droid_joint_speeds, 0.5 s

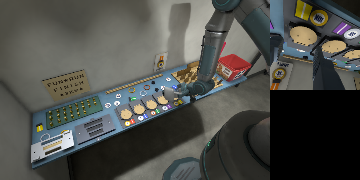R joints 23 61 132 -18 -51 1, 492 -129 51, 63 -1 -78, 11 99 8, 69. Torso joints 211. Base. Camera 195 440 733, 51 -46 -73, -67 -74 0

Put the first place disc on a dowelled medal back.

[-0.27, -0.13, -0.26, 0.61, 0.58, -0.70, 0.57, 0.000, 0.000, 0.000, 0.000]
